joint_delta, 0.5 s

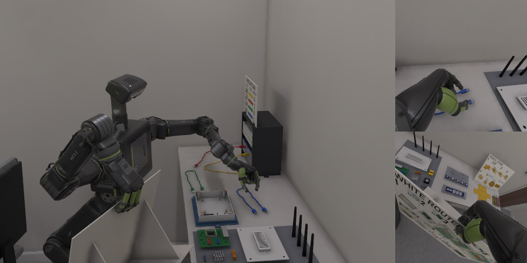R joints 159 77 -114 66 90 -115 -13, 321 -591 374, -27 1 -96, 96 0 -27, 0, tips 15 37 124, 20 49 125, 4 49 123, -12 46 121, -28 48 109. L joints 80 49 -89 114 35 -63 122, 557 129 103, 31 -52 -79, -86 -52 1, 17, tips 16 -24 124, 15 -70 125, 6 -43 74, -10 -40 66, -21 -39 60. Torso joints 347. Base. Camera 789 -1472 905, -27 91 -32, 96 28 -2

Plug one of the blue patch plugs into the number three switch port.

R501499500499500499500500t498524489i499484492m500498499r501496498l500500500 L451473483379455601490499t500500500i500500500m500500500r500500500l500500500 B500500500
